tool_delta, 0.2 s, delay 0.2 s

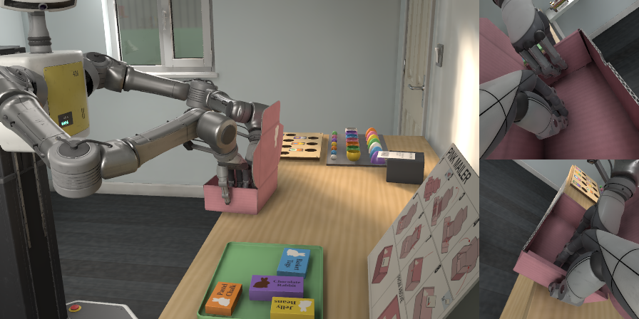R -40 467 1252, -3 100 -7, 38 7 92, 24, tips 16 34 133, 25 73 135, 6 76 135, -11 77 131. L 27 489 1364, 1 100 -1, 10 1 99, 0, tips 18 -44 133, 25 -59 134, 6 -60 135, -11 -62 131. Base. Camera 1347, -1 28 96, 100 3 0

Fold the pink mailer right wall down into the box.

R503501502501500499480t498520493i499490498m500493498r500497499 L503506514499501500509t499507502i500497501m500499500r500500500 B500500500
